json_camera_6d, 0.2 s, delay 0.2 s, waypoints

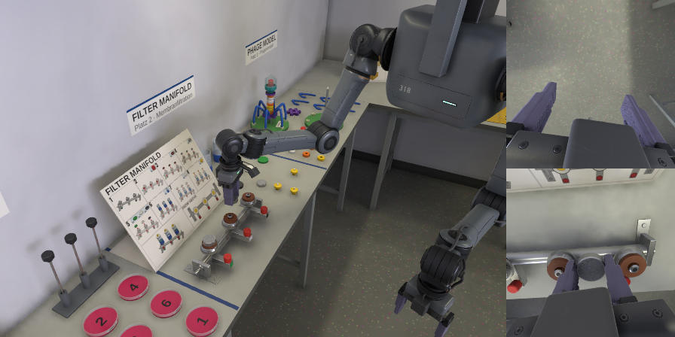R -71 96 1246, 0 83 56, 35 -53 78, 39. L 413 384 938, 0 83 56, -65 -42 63, 94. Base. Camera 904, 0 -83 -56
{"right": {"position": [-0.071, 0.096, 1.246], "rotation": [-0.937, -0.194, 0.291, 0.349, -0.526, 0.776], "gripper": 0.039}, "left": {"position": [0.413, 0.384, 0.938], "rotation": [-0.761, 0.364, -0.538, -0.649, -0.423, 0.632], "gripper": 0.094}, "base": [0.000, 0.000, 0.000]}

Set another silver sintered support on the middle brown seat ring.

{"right": {"position": [-0.075, 0.126, 1.199], "rotation": [-0.946, -0.179, 0.272, 0.325, -0.527, 0.785], "gripper": 0.028}, "left": {"position": [0.413, 0.383, 0.938], "rotation": [-0.761, 0.364, -0.538, -0.649, -0.423, 0.632], "gripper": 0.094}, "base": [0.000, 0.000, 0.000]}
